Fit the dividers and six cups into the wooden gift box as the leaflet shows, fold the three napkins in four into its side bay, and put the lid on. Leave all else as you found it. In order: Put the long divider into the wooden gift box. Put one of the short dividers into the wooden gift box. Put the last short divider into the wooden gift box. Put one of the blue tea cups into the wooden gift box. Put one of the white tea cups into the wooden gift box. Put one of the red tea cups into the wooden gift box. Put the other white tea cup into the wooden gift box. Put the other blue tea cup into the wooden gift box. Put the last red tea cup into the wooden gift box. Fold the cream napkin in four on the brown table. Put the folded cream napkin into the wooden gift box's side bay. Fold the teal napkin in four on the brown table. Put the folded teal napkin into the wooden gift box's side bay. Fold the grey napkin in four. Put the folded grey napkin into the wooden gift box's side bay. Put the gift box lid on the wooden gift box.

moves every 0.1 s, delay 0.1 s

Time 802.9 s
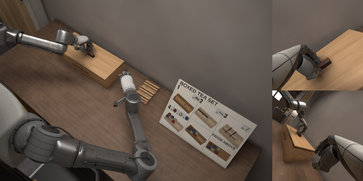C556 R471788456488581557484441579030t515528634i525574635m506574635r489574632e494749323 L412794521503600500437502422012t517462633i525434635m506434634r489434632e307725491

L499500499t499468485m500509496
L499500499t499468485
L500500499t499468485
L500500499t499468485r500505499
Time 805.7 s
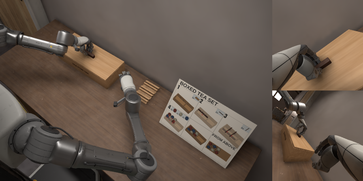C556 R471787456488581557484441579030t515528634i525574635m506574635r489574632e494749323 L412795521504600500437503423012t517462632i525434634m507434634r489435632e307727490

Lt498468485
Lt498468485
L500505499t498468485
Lt498468485
Lt498468485
Lt498468485
L499503499t498468485
L499501499t498468485
L500500499t498468485r501505498
L500498498t498468485
L500497498t498468485
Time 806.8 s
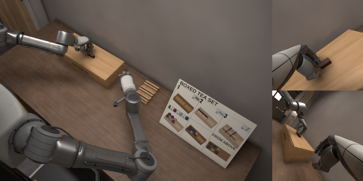C556 R471788456488581557484441579030t515528634i525574635m506574635r489574632e494749323 L412795521503600500437502423012t517462632i525434634m507434634r489434632e307726491

L499496499t498468485
Lt498468485
L499496499t498468485
Lt498468485
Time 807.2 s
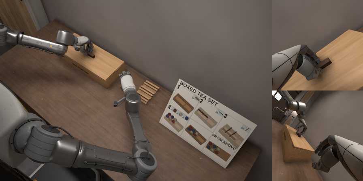C556 R471787456488581557484441579030t515528634i525574635m506574635r489574632e494748323 L412795521503600500437502423012t517462632i525434634m507434634r490434632e307726491

L500497499t498468485
Lt498468485
Lt498468485
Lt498468485
Lt498468485
L499497499t498468485
L499495499t499468485
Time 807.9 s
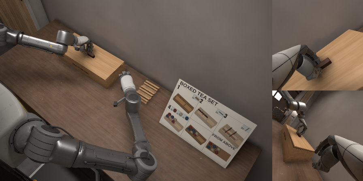C556 R471787456488581557484441579030t515528634i525574635m506574635r489574632e494749323 L412794521503600500437502423012t517462632i525434634m507434634r490434632e307726491

L500493499t499468485
L500492499t499468485
L499494499t499468485
L499496499t499468485r500505498
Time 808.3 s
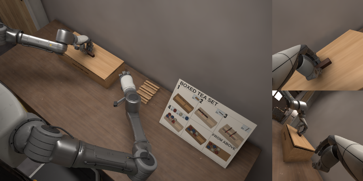C556 R471788456488581557484441579030t515528634i525574635m506574635r489574632e494749323 L412792521503600500437502423012t517462633i525434634m507434634r490434632e307725491

L499498499t499468485
L499500499t499468485
L499502499t499468485
L500503499t499468485
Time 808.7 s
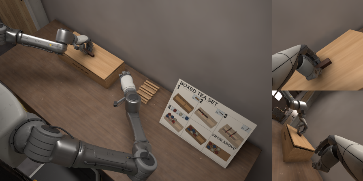C556 R471788456488581557484441579030t515528634i525574635m506574635r489574632e494749323 L412793521503600500437502423012t517462633i525434634m507434634r490434631e307725491

L500502499t499468485
L499503498t499468485r500504499
L499505499t499468485
L499506499t499468485
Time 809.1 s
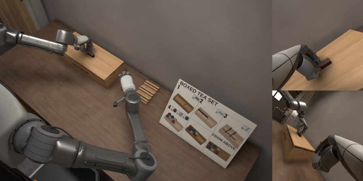C556 R471787456488581557484441579030t515528634i525574635m506574635r489574632e494749323 L412793521504600500437502423012t517462632i525434634m507434634r490434631e307726491

L499507499t499468485m500508497
L499509499t499468485
L499510499t499468485
L499511499t504467484i497518493m499509497r499506498
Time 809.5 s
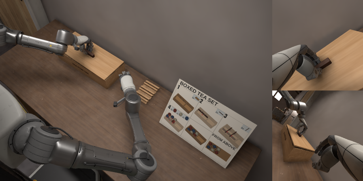C556 R471787456488581557484441579030t515528634i525574635m506574635r489574632e494749323 L412793521504600501437503423012t517462632i525435634m507434634r490434631e307726490

L499513499t504467484
L499514499t504467484
L499514499t504467484
L499513499t504467484
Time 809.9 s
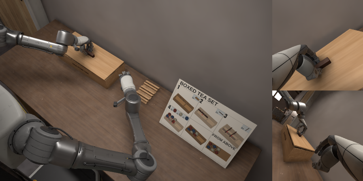C556 R471787456488581557484441579030t515528634i525574635m506574635r489574632e494749323 L413794521504600501436503423012t517462632i524435634m507434634r489434631e307727490

L498514499t504467484
Lt504467484
Lt504467484
Lt504467484
Lt504467484
Lt504467484
Lt504467484
Lt504467484
Lt504467484
L499513499t504467484
L499510499t504467484e503502500
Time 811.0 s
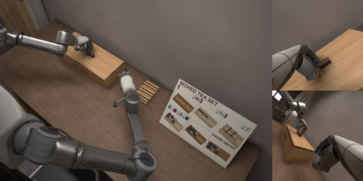C556 R471787455488581557484441579030t515528634i525574635m506574635r489574632e494749323 L413794521504600501436503423012t517462632i524435634m507434634r489434631e307727490

L499507499t504467484
L498505499t504467484
L498502499t504467484
L498500499t504467484
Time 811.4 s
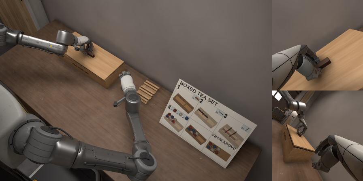C556 R471787456488581557484441579030t515528634i525574635m506574635r489574632e494749323 L413794521504600500436502423012t517462632i524434634m507434634r489434631e307726491

L499498499t504467484
L499496499t504467484m499509496
L499496499t504467484i498519492
L499496499t504467484
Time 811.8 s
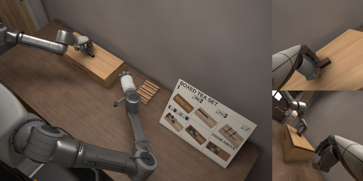C556 R471787456488581557484441579030t515528634i525574635m506574635r489574632e494748323 L412794521503600500436502423012t517462632i524434635m506434634r489434631e307725491

Lt504467484
Lt504467484
Lt504467484
Lt503467485
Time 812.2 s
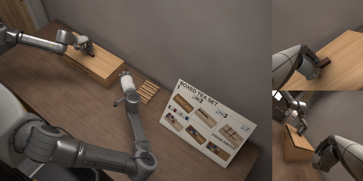C556 R471787456488581557484441579030t515528634i525574635m506574635r489574632e494748323 L412793521503600500437502423012t517462632i523434635m506434634r489434631e307725491

Lt503467485
Lt503467484
Lt503467484
Lt503467484
Lt503467484
Lt503467484
Lt503467484
Lt503467484
L499498499500500499500t503467484
